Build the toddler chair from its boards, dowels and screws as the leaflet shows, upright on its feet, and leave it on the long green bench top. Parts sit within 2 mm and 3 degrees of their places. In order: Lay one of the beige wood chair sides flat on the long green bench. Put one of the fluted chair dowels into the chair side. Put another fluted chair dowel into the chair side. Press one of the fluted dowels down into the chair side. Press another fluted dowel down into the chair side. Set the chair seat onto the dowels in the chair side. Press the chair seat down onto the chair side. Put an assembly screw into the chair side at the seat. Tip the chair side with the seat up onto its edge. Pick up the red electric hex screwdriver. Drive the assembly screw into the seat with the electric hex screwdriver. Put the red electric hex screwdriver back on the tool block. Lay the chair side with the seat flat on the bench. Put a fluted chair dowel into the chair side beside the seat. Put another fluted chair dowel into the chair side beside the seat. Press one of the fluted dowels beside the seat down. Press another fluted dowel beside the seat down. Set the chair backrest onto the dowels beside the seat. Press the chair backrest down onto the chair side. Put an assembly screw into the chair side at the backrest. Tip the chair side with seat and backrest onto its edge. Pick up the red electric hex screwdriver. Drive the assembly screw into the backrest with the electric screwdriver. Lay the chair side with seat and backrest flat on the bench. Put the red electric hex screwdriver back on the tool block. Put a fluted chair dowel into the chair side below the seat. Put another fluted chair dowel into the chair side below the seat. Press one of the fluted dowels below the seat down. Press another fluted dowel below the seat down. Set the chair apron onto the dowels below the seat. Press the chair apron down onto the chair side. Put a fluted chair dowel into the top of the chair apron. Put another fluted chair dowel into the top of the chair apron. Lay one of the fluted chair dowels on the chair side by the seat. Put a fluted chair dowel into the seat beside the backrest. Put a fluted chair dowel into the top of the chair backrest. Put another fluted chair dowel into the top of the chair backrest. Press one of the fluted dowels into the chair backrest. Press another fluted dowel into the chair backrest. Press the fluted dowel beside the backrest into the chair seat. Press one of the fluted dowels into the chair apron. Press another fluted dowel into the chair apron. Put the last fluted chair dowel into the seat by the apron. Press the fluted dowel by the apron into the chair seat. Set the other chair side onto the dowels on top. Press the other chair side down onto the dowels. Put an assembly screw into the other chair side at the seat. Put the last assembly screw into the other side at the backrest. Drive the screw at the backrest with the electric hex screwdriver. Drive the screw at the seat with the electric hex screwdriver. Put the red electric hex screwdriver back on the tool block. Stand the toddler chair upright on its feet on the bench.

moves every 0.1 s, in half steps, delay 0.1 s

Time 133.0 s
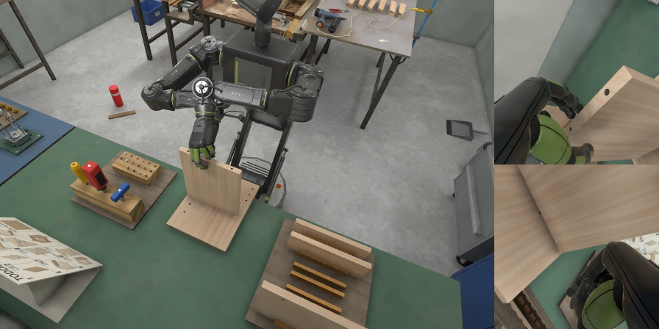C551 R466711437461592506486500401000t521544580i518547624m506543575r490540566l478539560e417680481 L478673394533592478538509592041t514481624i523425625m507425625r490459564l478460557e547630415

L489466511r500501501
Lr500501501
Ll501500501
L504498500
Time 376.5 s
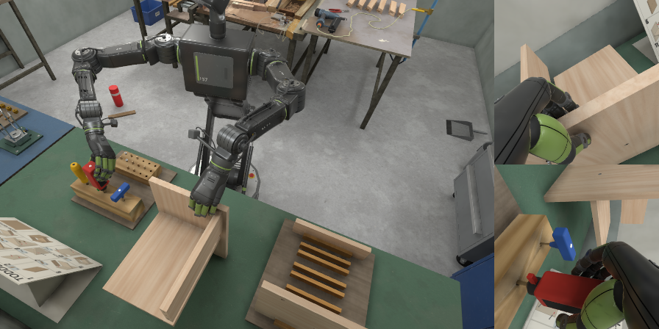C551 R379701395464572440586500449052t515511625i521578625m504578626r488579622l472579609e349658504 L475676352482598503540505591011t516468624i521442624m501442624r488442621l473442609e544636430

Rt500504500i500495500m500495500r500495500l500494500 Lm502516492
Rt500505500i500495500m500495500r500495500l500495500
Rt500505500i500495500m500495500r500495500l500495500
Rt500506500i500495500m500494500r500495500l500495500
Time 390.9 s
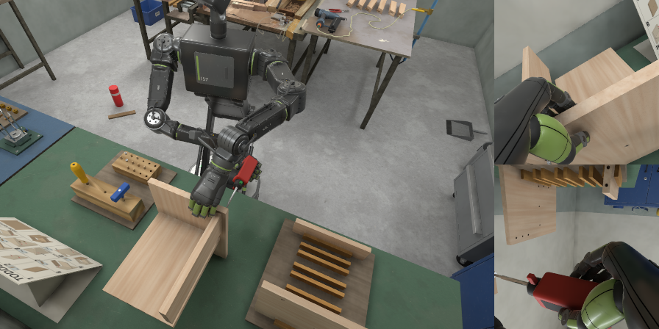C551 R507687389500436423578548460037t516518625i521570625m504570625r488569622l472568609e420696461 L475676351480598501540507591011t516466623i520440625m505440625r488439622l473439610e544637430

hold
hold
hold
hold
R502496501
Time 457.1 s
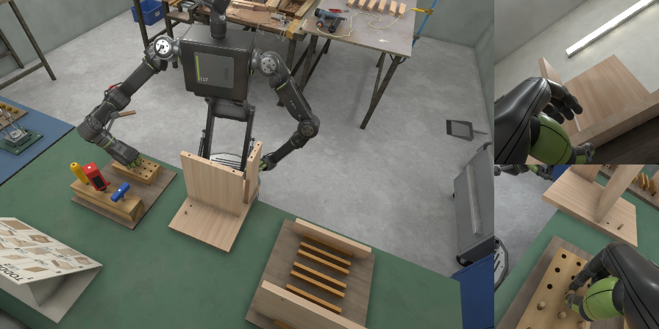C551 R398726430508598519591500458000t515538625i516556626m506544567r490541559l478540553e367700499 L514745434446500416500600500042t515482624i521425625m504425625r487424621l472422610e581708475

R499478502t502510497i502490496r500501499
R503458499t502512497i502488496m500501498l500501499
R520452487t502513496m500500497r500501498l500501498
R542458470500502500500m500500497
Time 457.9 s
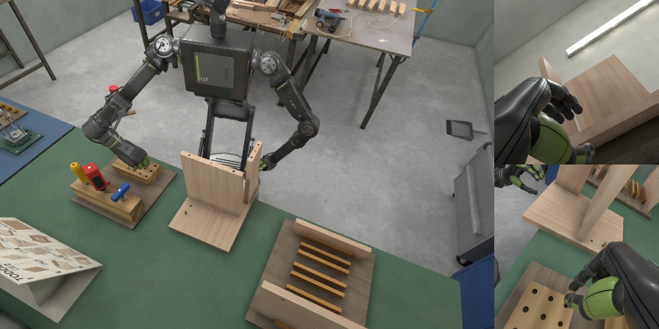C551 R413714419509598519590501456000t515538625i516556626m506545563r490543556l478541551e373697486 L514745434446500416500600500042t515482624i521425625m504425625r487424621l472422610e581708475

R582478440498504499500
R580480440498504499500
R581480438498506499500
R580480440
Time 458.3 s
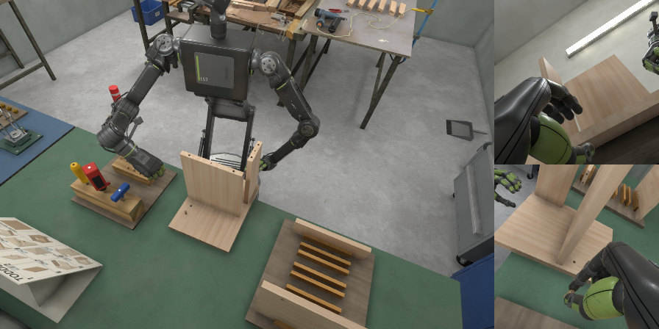C551 R430711405510598519589500453000t515538625i516556626m506545563r489543556l478541551e385694472 L514745434446500416500600500042t515482624i521425625m504425625r487424621l472422610e581708475

R582482440497504501500
R581490442497504501500
R576514451498504499500
R566542464498504499500
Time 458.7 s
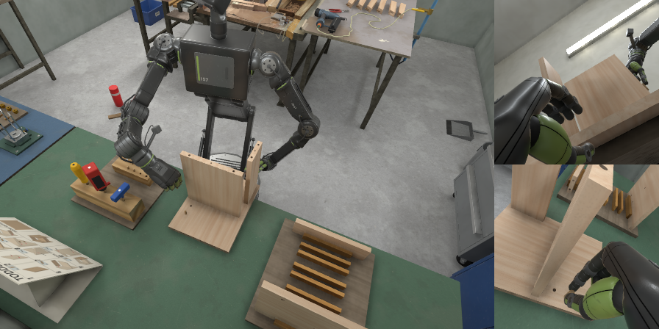C551 R448708392510598518587500451000t515538625i516556626m506545563r489543556l478541551e399687460 L514745434446500416500600500042t515482624i521425625m504425625r487424621l472422610e581708475

R544570487
R520588508
R504582512
R499560508
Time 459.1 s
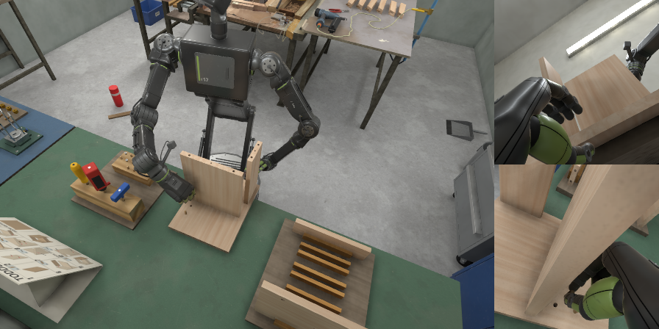C551 R457724389510598518586500450000t515538625i516556626m506545563r489543556l478541551e408690459 L514745434446500416500600500042t515482624i521425625m504425625r487424621l472422610e581708475

R500532504
hold
hold
hold
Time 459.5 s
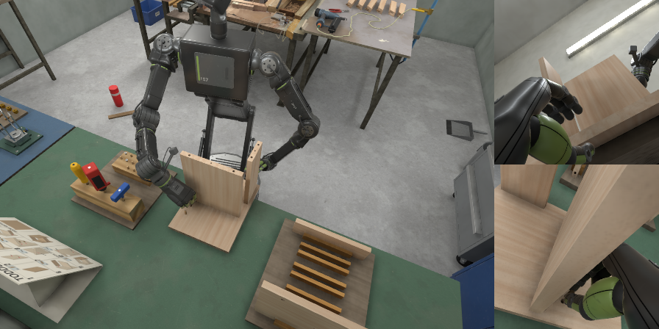C551 R457730389510598518586500449000t515538625i516556626m506545563r489543556l478541551e409694461 L514745434446500416500600500042t515482624i521425625m504425625r487424621l472422610e581708475

hold
hold
R497498501
R495498502
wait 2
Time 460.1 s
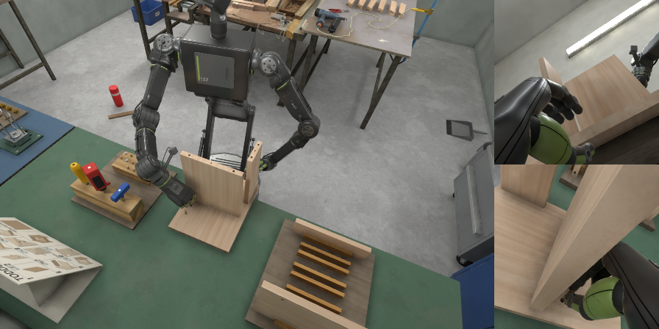C551 R456730389510598518586500449000t515538625i516556626m506545563r489543556l478541551e408694461 L514745434446500416500600500042t515482624i521425625m504425625r487424621l472422610e581708475

hold
R501510503
R501520503
R499520504
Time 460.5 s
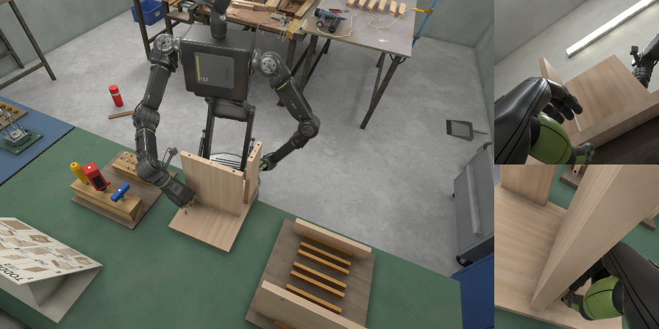C551 R457732389511598518586500449000t515538625i516556626m506545563r489543556l478541551e409694462 L514745434446500416500600500042t515482624i521425625m504425625r487424621l472422610e581708475

R499512504
R499510502
R499508502
R499506502
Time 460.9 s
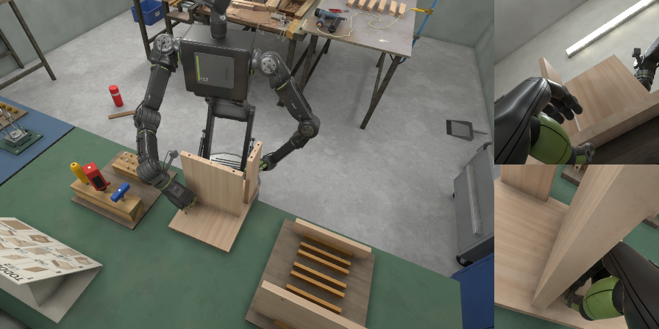C551 R457735389511598518586500449000t515538625i516556626m506545563r489543556l478541551e409695462 L514745434446500416500600500042t515482624i521425625m504425625r487424621l472422610e581708475

R499506504
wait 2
Rt501507498i501494498
Rt499500500i500500501
Rt500498500i500502500
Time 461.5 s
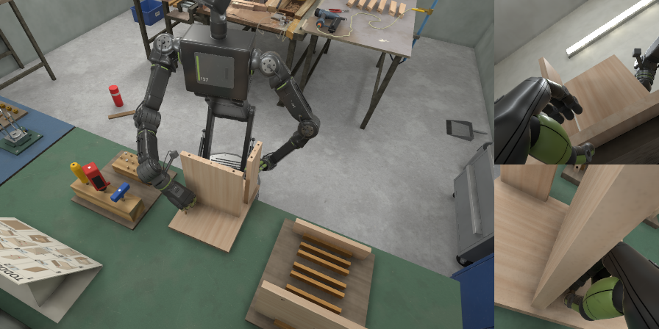C551 R457735389511598517586500449000t515538625i516556626m506545563r489543556l478541551e409695462 L514745434446500416500600500042t515482624i521425625m504425625r487424621l472422610e581708475

Rt500496500i499504500
Rt500492500i499507499m500500502r500499502l500500502
Rt500494499m500497504r500498504l501499504
Rt500497499i500503499m500499507r500499503l500499503
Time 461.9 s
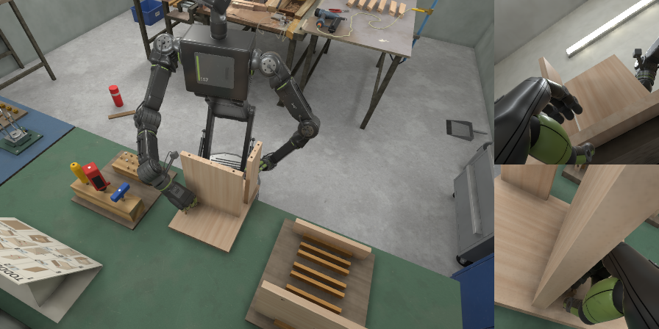C551 R457736390510598518586500449006t515532625i515562626m506544564r490542558l478541553e409696462 L514745434446500416500600500042t515482624i521425625m504425625r487424621l472422610e581708475

Rm500500504r500499506l501498504
R499488502t500501500i500499500m500500503
R499472502m500500502r500499505l501499504
R498454499m500500502r500500502l500500502
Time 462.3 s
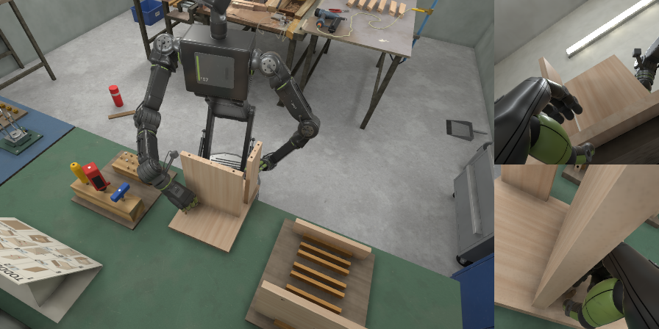C551 R457735390510598518586500449007t515531624i515563625m506543570r490540564l479539557e409696462 L514745434446500416500600500042t515482624i521425625m504425625r487424621l472422610e581708475

R496442499m500500502r500500501
R496452500m500500502l500500501
R497476501m500500502
R499494502
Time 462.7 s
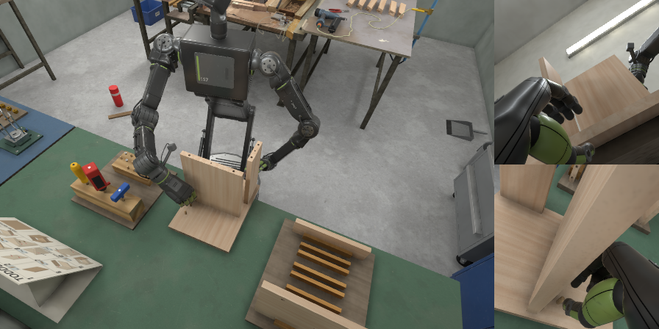C551 R456725389510598517586500449007t515531624i515563625m507543572r490540566l478539559e408692461 L514745434446500416500600500042t515482624i521425625m504425625r487424621l472422610e581708475

Rm500501502
hold
Rt504502500i500504501m500501502
Rt527514497i499524501m499500514r500499507l501500501
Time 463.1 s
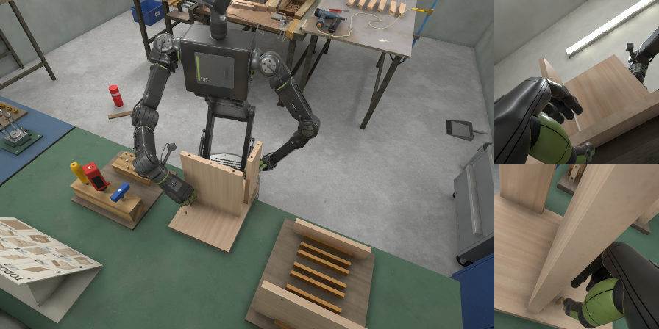C551 R456725389510598518586500449007t515531624i515563625m507544574r490540566l478539560e408692460 L514745434446500416500600500042t515482624i521425625m504425625r487424621l472422610e581708475

Rt546531485i503554492m497529545r499507532l500500514
Rt544547469i508566477m495581543r495547553l492523541
Rt522554457i509549474m497600513r493592532l481565536
Rt501543461i508526480m501573485r494590500l479576511
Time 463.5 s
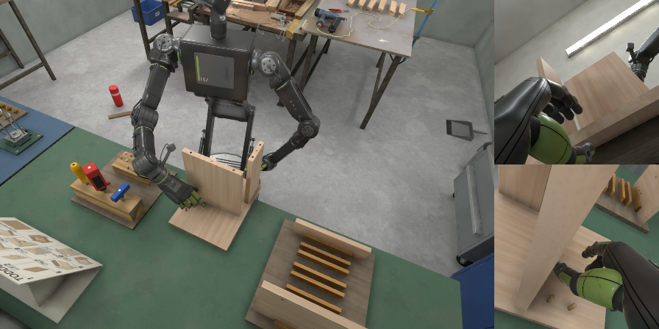C551 R456725388510598518586500449027t563570605i520626613m502599627r487566616l476549593e408692460 L514745434446500416500600500042t515482624i521425625m504425625r487424621l472422610e581708475

Rt493523477i505511490r498552481l488555486
Rt495506495i501500501m502506495l498520488
Rt500492507i494478519m500479512r501494504
Rt494477514i491445529m500432515r502455517l503480512
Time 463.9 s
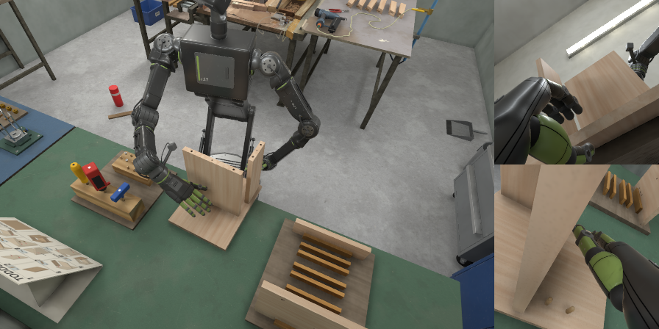C551 R457725389510598518586500450027t560601575i525640601m504646609r483639604l459618590e408692460 L514745434446500416500600500042t515482624i521425625m504425625r487424621l472422610e581708475

Rt483465512i492420521m501405481r505414497l511443510
Rt470458501i497436507m502426454r506417459l517426479
Rt472465493i501463497m502468459r505453447l513448459
Rt480477492i501489498l509481466
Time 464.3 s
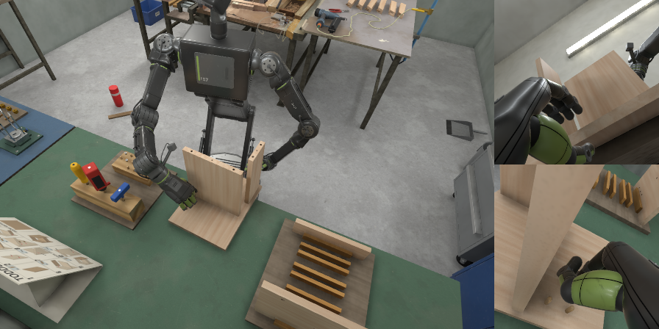C551 R456725389510598518586500449000t536561587i516558627m505546587r489544587l472545587e408692460 L514745434446500416500600500042t515482624i521425625m504425625r487424621l472422610e581708475

Rt492492496m500498493l503498487
Rt496496498i500495499m500500495l501500494
R499498504495504496500t498498499
R498498506487508490500
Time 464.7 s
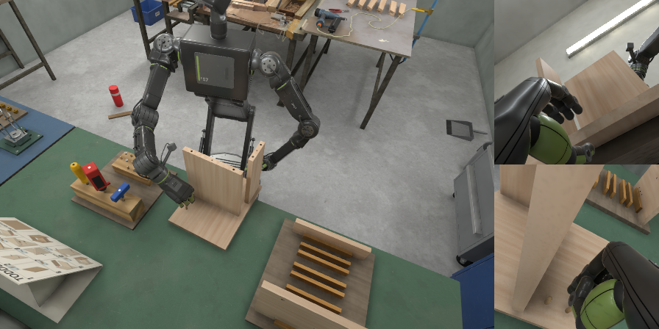C551 R456725389511598517586499449000t522545581i517550625m506543575r490540567l478539561e408692460 L514745434446500416500600500042t515482624i521425625m504425625r487424621l472422610e581708475

R494500509482512486500
R494498509480514485500
R494498509478514485500
R495500507479514483500
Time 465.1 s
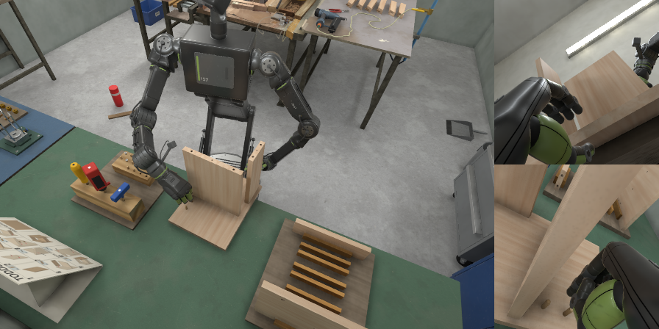C551 R456725390521598502580484443000t521544580i517548625m506544575r490540567l478539560e403700467 L514745434446500416500600500042t515482624i521425625m504425625r487424621l472422610e581708475

R495508507481512484500
R494520509484510487500
R493520508488508491500
R496510505
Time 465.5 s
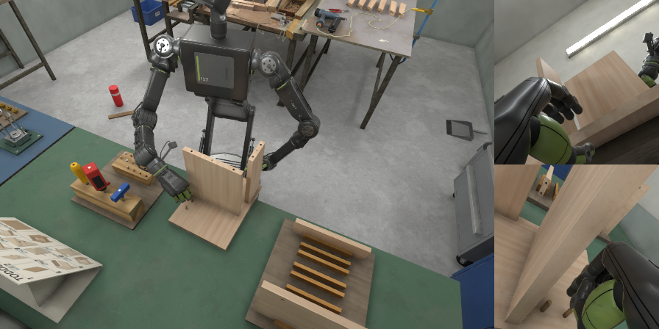C551 R456728390530594488573469439000t521544580i517548625m506544575r490540567l478539560e400709477 L514745434446500416500600500042t515482624i521425625m504425625r487424621l472422610e581708475

hold
hold
hold
hold
R503502520
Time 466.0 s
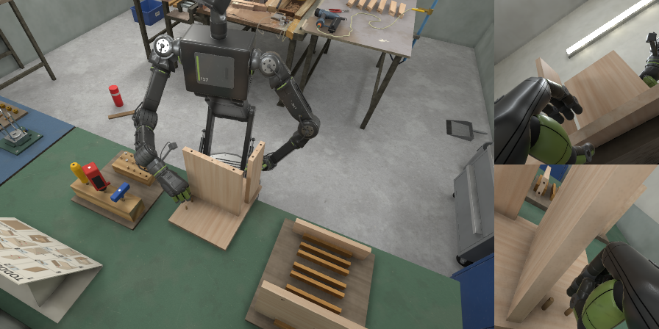C551 R456729390531594486572467439000t521544580i517548625m506544575r490540567l478539560e400711479 L514745434446500416500600500042t515482624i521425625m504425625r487424621l472422610e581708475

R507504535
R503504529e488510519
Re491500507
R499498502
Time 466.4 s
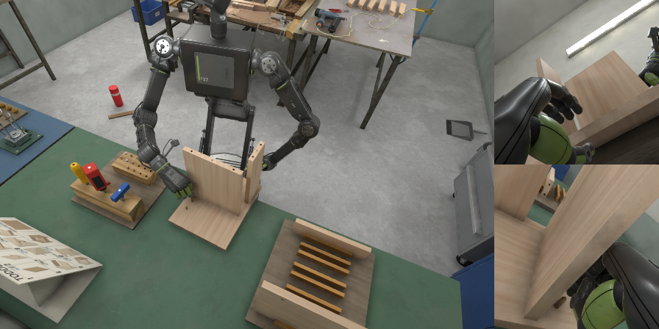C551 R456730395531594486572467439000t521544580i517548625m506544575r490540567l478539560e399713482 L514745434446500416500600500042t515482624i521425625m504425625r487424621l472422610e581708475

hold
hold
hold
R499514504
R499530504
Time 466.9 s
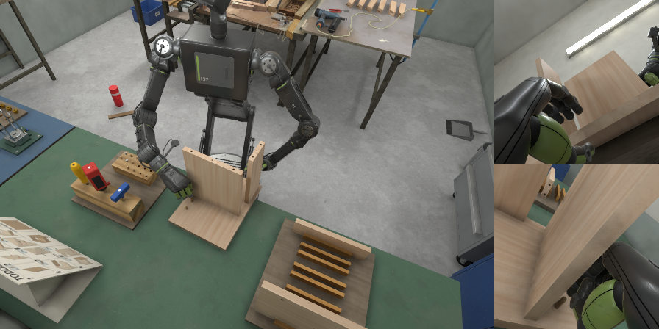C551 R457730395531594486572467439000t521544580i517548625m506544575r490540567l478539560e398713482 L514745434446500416500600500042t515482624i521425625m504425625r487424621l472422610e581708475

R499534504
R499530502
R499538504
R499542504
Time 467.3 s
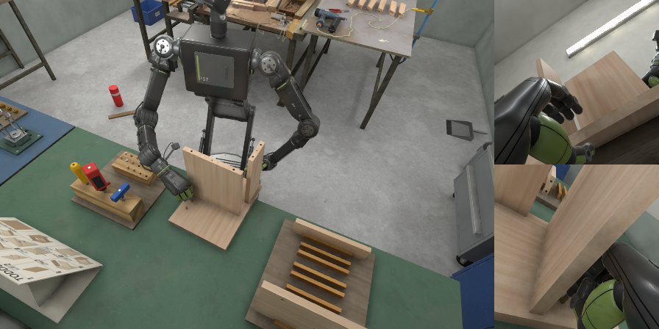C551 R457734395532594486572466439000t521544580i517548624m506544575r490540567l478539560e399714483 L514745434446500416500600500042t515482624i521425625m504425625r487424621l472422610e581708475

R497540503
hold
hold
R499502497500500500500
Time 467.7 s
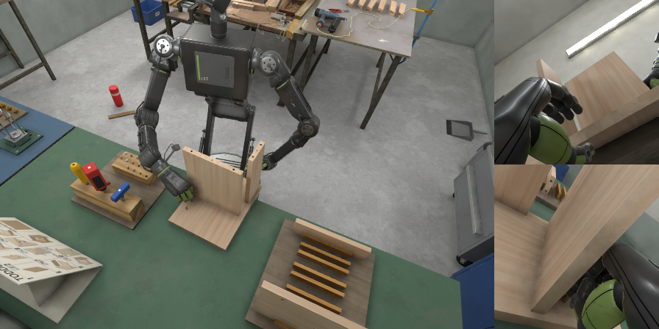C551 R457736395533593484571465439000t521544580i517547624m506544575r490540567l478539560e400715484 L514745435446500416500600500042t515482624i521425625m504425625r487424621l472422610e581708475

hold
R499504497
hold
Ri500502501
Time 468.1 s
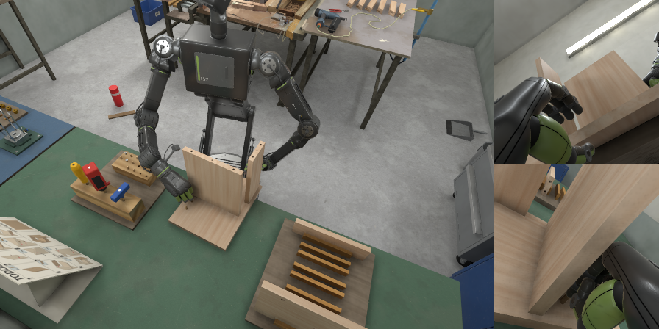C551 R457735394533593484571464440000t521544580i518546624m506544575r490540567l478539560e400715484 L514745434446500416500600500042t515482624i521425625m504425625r487424621l472422610e581708475

R496492499502500501500i500503501
R490468492505500504500
R484466476
R477492461501500503500i499501500
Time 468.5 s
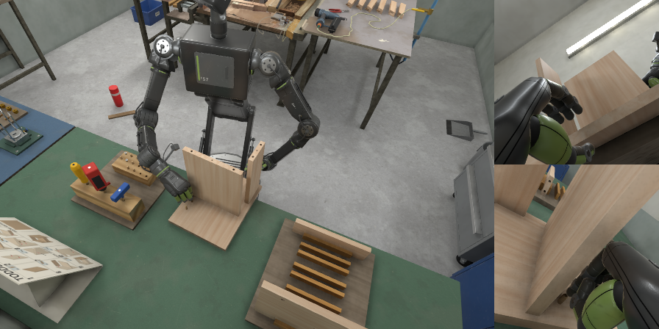C551 R456733393532594486572466439000t521544580i518547624m506544575r490540567l478539560e399713482 L514745434446500416500600500042t515482624i521425625m504425625r487424621l472422610e581708475

R478516463
R488524482
R496524499i500502501
R497532503i500502501
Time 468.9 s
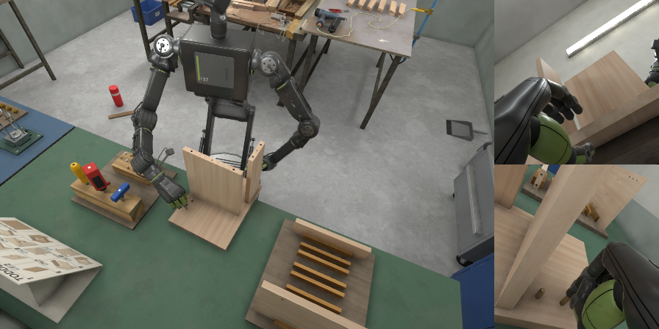C551 R453733386531594486572467439000t521544580i518545624m506544575r490540567l478539560e400709477 L514745434446500416500600500042t515482624i521425625m504425625r487424621l472422610e581708475

R497540503
R497544503i499503501
R496546505
R496544505
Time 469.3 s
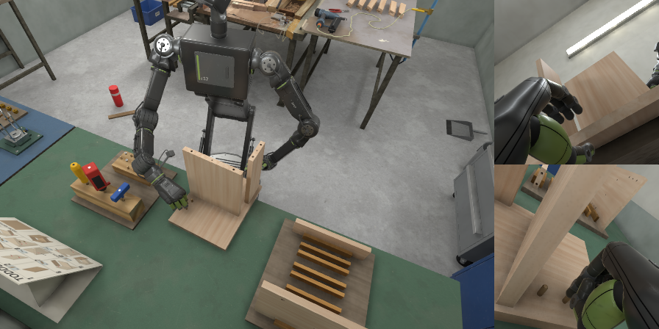C551 R453735386532593484571465439000t521544580i518545624m506544575r490540567l478539560e401710477 L514745435446500416500600500042t515482624i521425625m504425625r487424621l472422610e581708475

R494544504i499505501
hold
hold
R491508496i499505502
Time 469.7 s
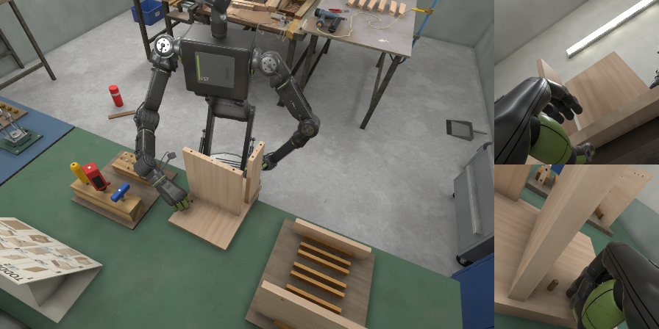C551 R454739387532594486572466439000t521544580i518545623m506544575r490540566l478539560e402711478 L514745434446500416500600500042t515482624i521425625m504425625r487424621l472422610e581708475

R491490496
R491466494i499506502
R494444493i499506502
R494440498
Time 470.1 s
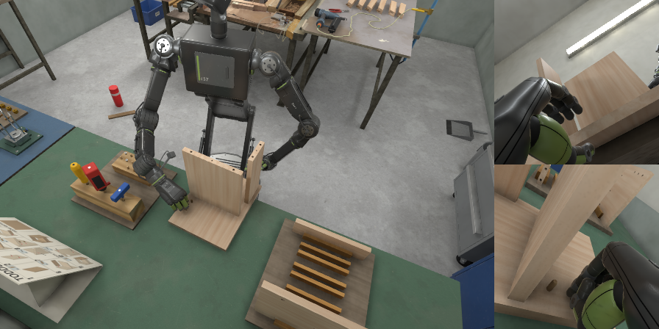C551 R453737387531594487572468439000t521544580i518546624m506544575r490540566l478539560e401710478 L514745434446500416500600500042t515482624i521425625m504425625r487424621l472422610e581708475

R497462503i500501500
Ri500497499
Ri500497499
hold
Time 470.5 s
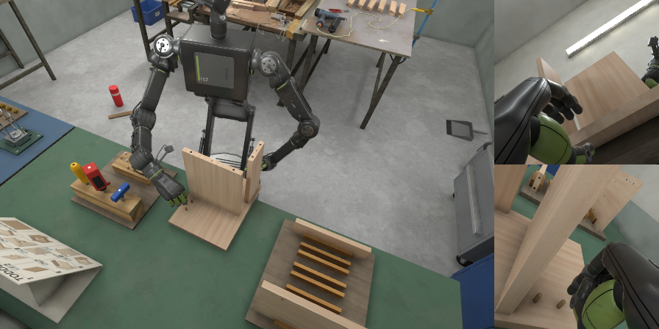C551 R452729386531594486572467439000t521544580i517550625m506544575r490540566l478539560e399708476 L514745434446500416500600500042t515482624i521425625m504425625r487424621l472422610e581708475

R493496506500502500500 L497492503
R467480528504514501500i500499500 L486456514503502499500
R437466555506528502500 L471416523504502500500
R423458568506534502500 L451404519508504501500
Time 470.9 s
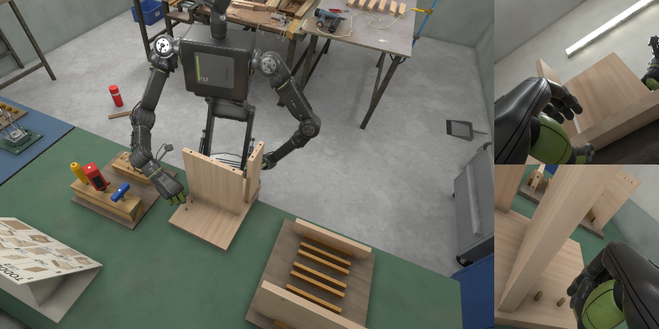C551 R450728389529595486570469435000t521544580i517549625m506544575r490540566l478539560e397709479 L513741435446501416500600501042t515482624i521425625m504425625r487424621l472422610e583705475

R422460570507534503500 L434412510513506501500
R423460564509534504500 L419424498517508500500
R423462562509534504500 L412432488519508501500
R423460564509534504500 L408438487519508501500e474504468
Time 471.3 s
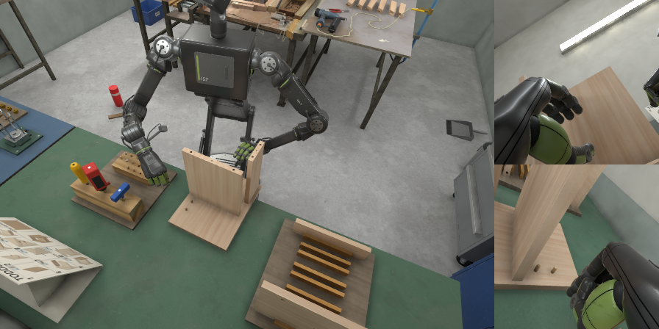C551 R433719403523596484551474418000t521544580i517547624m506544575r490540566l478539560e384711493 L500723437443509418500599511042t515482624i521425625m504425625r487424621l472422610e588699473

R424460566509534504500 L407440484519508501500e466508462
R424460566509534506500 L409438481521510502500e464508462
R424460566509534506500 L416430477525510502500e466504462
R424460566509534504500 L440420472530512501500e481482460
